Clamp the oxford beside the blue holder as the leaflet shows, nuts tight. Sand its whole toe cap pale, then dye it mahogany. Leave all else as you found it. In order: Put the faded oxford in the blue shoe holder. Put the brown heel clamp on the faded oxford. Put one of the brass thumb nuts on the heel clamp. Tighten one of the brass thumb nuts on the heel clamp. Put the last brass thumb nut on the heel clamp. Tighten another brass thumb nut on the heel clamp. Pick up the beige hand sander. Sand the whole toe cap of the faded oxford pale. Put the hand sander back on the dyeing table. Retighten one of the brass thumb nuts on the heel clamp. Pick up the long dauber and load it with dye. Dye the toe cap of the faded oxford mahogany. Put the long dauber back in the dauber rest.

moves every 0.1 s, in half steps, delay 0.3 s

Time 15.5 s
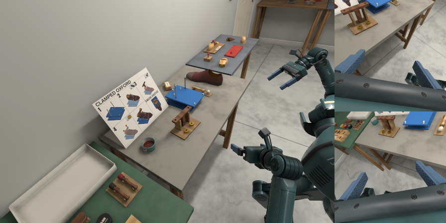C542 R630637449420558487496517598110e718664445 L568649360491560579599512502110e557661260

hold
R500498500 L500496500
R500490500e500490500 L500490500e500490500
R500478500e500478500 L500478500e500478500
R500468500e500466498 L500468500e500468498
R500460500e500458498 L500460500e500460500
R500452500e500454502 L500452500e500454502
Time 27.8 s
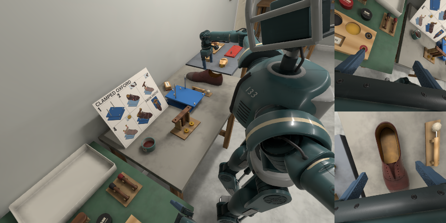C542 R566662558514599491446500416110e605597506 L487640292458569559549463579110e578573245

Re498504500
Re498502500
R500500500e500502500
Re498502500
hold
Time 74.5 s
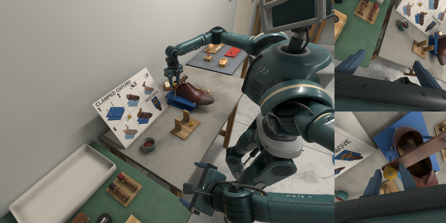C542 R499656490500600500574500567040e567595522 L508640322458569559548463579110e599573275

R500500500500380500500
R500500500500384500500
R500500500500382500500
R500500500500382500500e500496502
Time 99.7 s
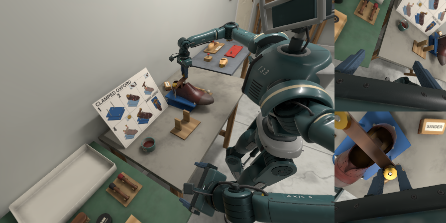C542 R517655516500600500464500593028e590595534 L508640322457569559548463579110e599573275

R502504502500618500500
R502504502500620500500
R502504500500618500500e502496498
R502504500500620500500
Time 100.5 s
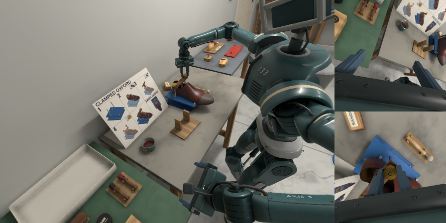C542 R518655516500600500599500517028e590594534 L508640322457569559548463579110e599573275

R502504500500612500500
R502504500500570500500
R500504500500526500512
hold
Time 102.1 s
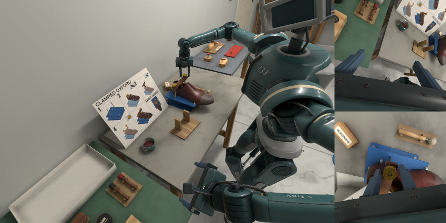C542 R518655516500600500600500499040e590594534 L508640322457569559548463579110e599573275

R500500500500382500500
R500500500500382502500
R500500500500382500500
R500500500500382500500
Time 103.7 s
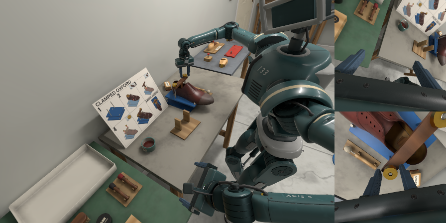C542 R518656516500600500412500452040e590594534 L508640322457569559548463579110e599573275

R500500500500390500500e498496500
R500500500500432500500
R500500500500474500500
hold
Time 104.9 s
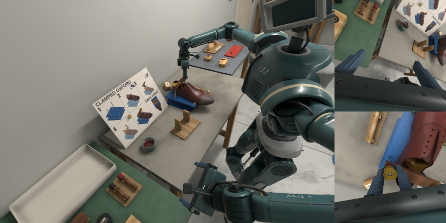C542 R518656516500600500502500400028e590594534 L508640322457569559548463579110e599573275

R500500500500548500500
R500500500500592500500
R500500500500614500500
R500500502500618500500e498496500 Le500500502
R500500502500620500500
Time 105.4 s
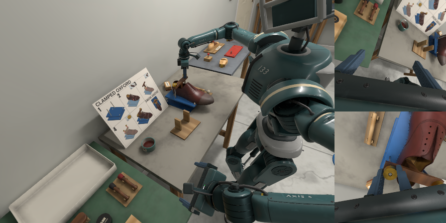C542 R518656516500600500487500401028e590595534 L508640322457569559548463579110e599573275

R500500502500618500500
R500500502500618500500
R500500502500620500500
R500500502500620500500e498494500 Le500500500
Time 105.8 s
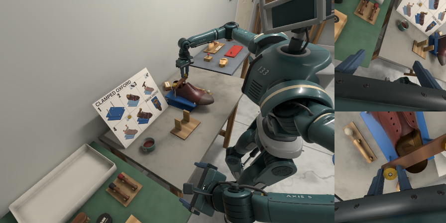C542 R518656515500600500416500446028e590594534 L508640322457569559548463579110e599573275

R500500502500618500500
R500500502500618500500
R502500502500618500500
R502500502500618500500
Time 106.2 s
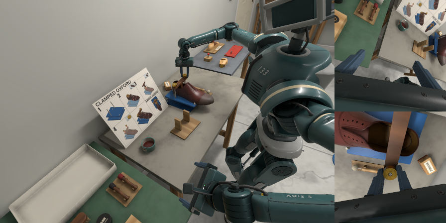C542 R518656515500600501405500531028e590594534 L508640322457569559548463579110e599573275

R502500500500620500500e498496498
R502500500500620500500
R502500500500618500500
R502500500500618500500
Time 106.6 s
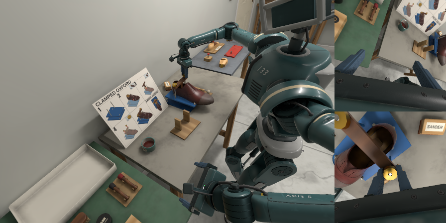C542 R517656516500600501463499593028e590595534 L508640322458569559548463579110e599573275

R502500500500618500500
R502500500500618500500e502498498
R502500500500618500500
R502500500500620500500
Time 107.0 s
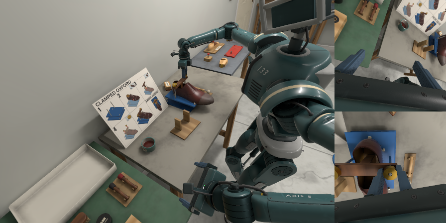C542 R517656516500600501549499587028e590595534 L508640322458569559548463579110e599572275

R500500500500620500500e504498501
R500500500500620500500 Le502506498
R500500500500618500500
R500500500500618500500
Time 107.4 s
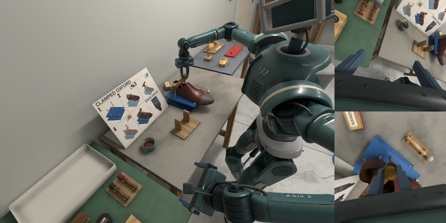C542 R518656516500600500598500517028e590595534 L508640322458569559548463579110e599573275

R500500500500612500500e500496498
R500500500500570500500
R500500500500524500512
hold
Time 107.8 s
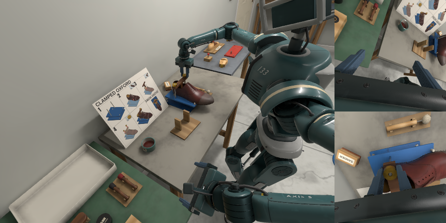C542 R518656516500600500575500434028e590595534 L508640322457569559548463579110e599573275

hold
hold
R500500500502492500500
R500500500502452500500
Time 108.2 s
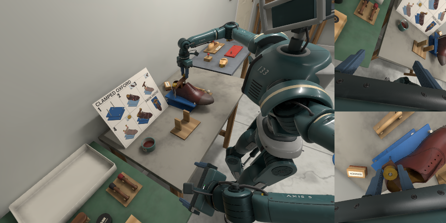C542 R518656516500600500552500414038e590594534 L508640322457569559548463579110e599573275

R500500500500406500500
R500500500498386500500
R500500500500382500500
R500500500500380500500e500494500 Le500502500
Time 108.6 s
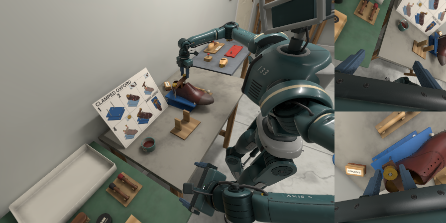C542 R518656516500600501571501430040e590595534 L508640322457569559548463579110e599573275

R500500500500380500500
R498500500500382500500
R500500500500382500500
R500500500500384500500
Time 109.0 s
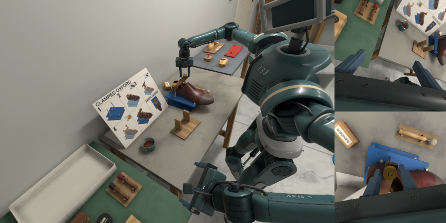C542 R518656516500600500600500500040e590594534 L508640322457569559548463579110e599573275

R500500500500382500500e500496498
R500500500500380500500
R500500500500382502500
R502500500500382500500
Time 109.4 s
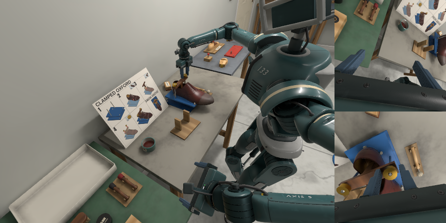C542 R518656516500600500564500577040e590595534 L508640322458569559548463579110e599573275

R500500500500382500500
R498500500500382500500e498498498
R500500500500382500500
R500500500500382500500
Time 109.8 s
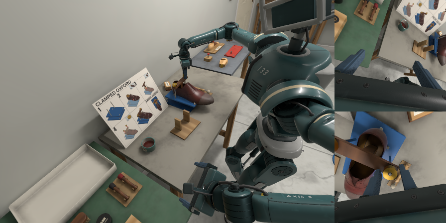C542 R518656516500600500481500598040e590595534 L508640322457569559548463579110e599573275

R500500500500380500500
R500500500500380500500e500496500 Le502500500
R500500500500382500500
R500500500500382500500
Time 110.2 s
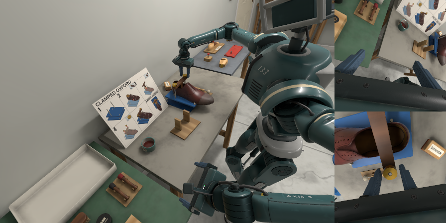C542 R518656516500600501412500548040e590595534 L508640322457569559548463579110e599573275

R500500500500382500500
R500500500500380500500
R500500500500382500500e498494500 Le500502500
R500500500500380500500
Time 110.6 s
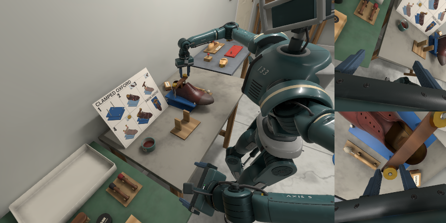C542 R518656516500600500407500462040e590595534 L508640322457569559548463579110e599573275

R500500500500390500500
R502500500500432498500
R500500500500474500500
hold
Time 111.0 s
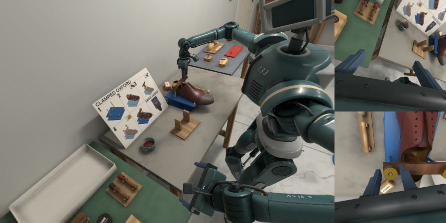C542 R518656516500600500482500402040e590594534 L508640322457569559548463579110e599574275

hold
R500500500500502500460
hold
hold
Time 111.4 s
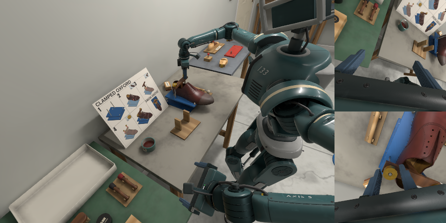C542 R518656516500600500502500400040e590595534 L508640322457569559548463579110e599574275

hold
hold
hold
R500500500500508500500
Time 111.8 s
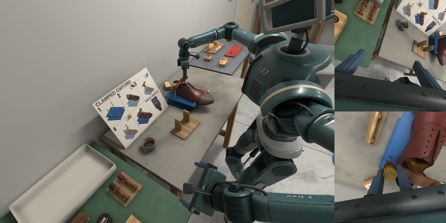C542 R518656516500600500502500400028e590595534 L508640322457569559548463579110e599574275

R500500500500548500500
R500500500500592500500
R500500500500614500500
R500500500500618500500e498496502
R500500500500618500500
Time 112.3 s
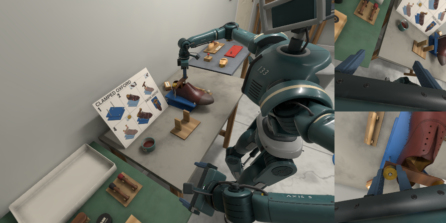C542 R518656516500600500478500403028e590595534 L508640322457569559548463579110e599574275

R500500500500620500500
R500500500500618500500
R500500500500618500500e498496500 Le500500502
R500500500500618500500
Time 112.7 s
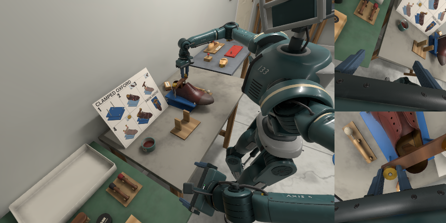C542 R518656516500600500410500456028e590595534 L508640322458569559548463579110e599573275

R500500500500618500500
R500500500500618500500
R500500500498618500500
R500500500498620500500e500496502
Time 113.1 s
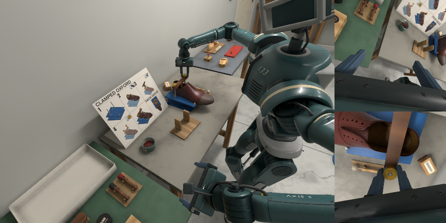C542 R518656516500600501405500531028e590594534 L508640322457569559548463579110e599573275

R500500500500618500500 Le502504498
R500500500500620500500
R500500500500620500500
R500500500500618500500e502494500 Le502500500
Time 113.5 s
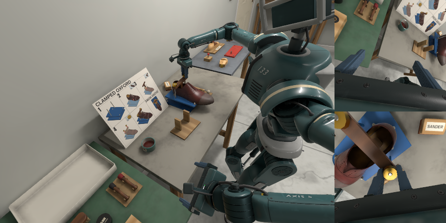C542 R518656516500600501463499593028e590595534 L508640322458569559548463579110e599573275

R500500500500618500500
R500500500500618500500
R500500500500620500500
R500500500500618500500
